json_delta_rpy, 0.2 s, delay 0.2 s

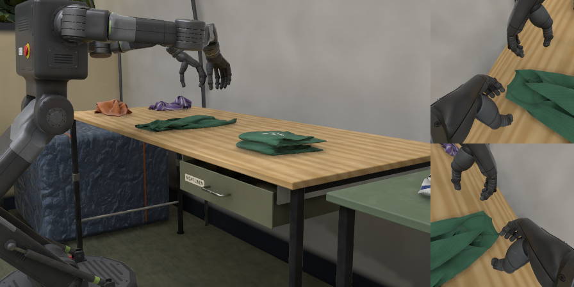R 606 -82 941, -1 -1 -100, 85 53 -1, 55, tips 15 12 124, 21 82 125, 4 82 125, -13 82 121, -28 85 109. L 604 90 941, 0 0 -100, -85 52 0, 54, tips 15 -12 124, 21 -82 125, 4 -82 125, -13 -82 121, -27 -84 109. Base. Camera -466 -1696 1062, 54 82 -18, 83 -55 0

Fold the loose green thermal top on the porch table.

{"right": {"position": {"x": 0.2, "y": 0.7, "z": -13.2}}, "left": {"position": {"x": -0.1, "y": 0.0, "z": -12.8}}}
